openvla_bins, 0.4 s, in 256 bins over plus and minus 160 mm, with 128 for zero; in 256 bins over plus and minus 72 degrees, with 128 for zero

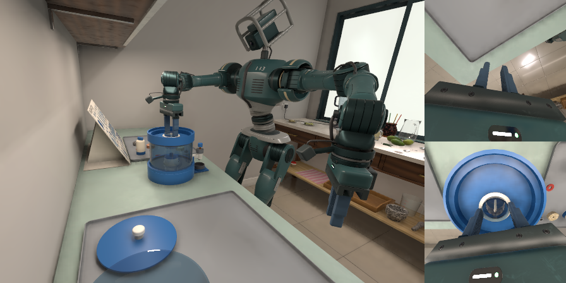R -170 -39 850, -5 96 29, -64 -25 73, 56. L 256 155 429, -6 96 28, 31 -25 92, 25. Base. Camera 407, 6 -96 -28

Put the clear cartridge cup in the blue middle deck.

128 135 130 128 128 128 108 128 128 128 128 128 128 59 128 128 128
